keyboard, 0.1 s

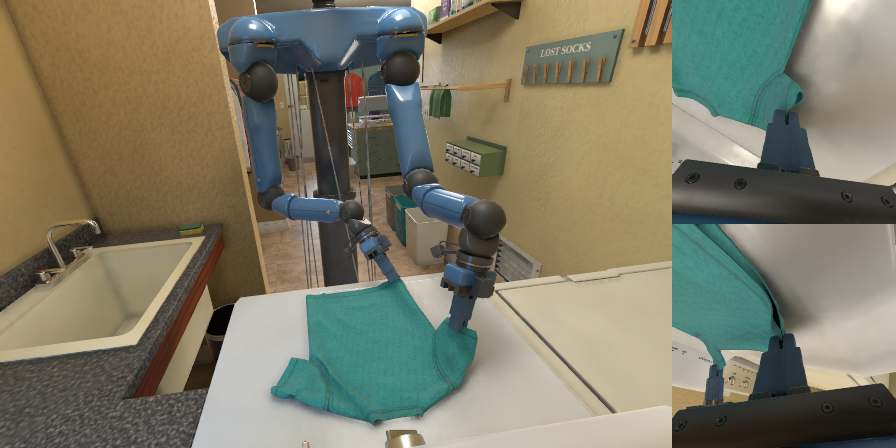R 125 501 739, 46 70 -54, 36 41 84, 3. L 218 465 501, -23 94 -25, 90 31 32, 2. Base. Camera 1478, -3 40 91, 100 7 0

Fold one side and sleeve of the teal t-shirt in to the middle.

R> a2 r1 e1 l3 x1 L> a5 r5 k1 x2
